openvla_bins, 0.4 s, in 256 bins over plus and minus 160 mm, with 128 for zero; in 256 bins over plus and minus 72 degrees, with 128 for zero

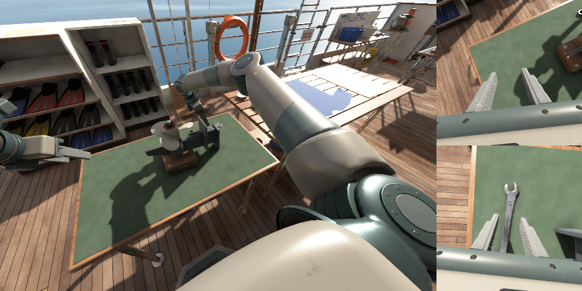R -74 -144 870, 33 54 78, 40 67 -63, 46. L -467 38 476, -10 19 98, 98 -14 13, 54. Base. Camera 601, 0 -68 -73

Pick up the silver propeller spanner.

135 141 148 128 129 129 91 128 128 128 128 128 128 108 128 128 128
